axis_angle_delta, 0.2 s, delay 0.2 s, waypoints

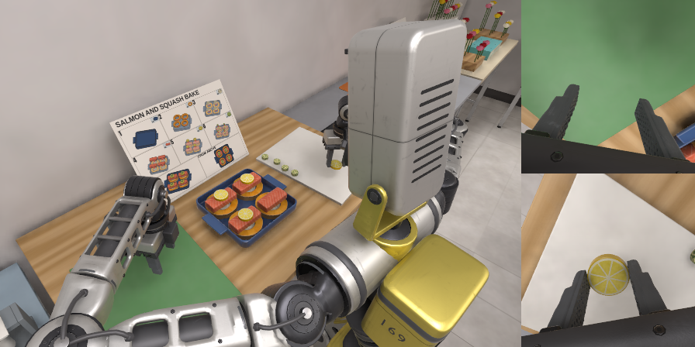R 374 -330 91, 0 -1 -100, 58 82 -1, 42. L 376 300 121, 0 0 -100, 64 -77 0, 62. Base. Camera -89 412 755, 57 -50 -65, -64 -77 3

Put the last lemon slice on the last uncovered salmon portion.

right position: 1.9 10.1 0.0; rotation: 0.94 0.06 0.33 0.4; gripper: 3.8
left position: 0.0 0.0 0.1; rotation: -0.29 -0.38 0.88 0.6
base: 0.0 0.0 0.0
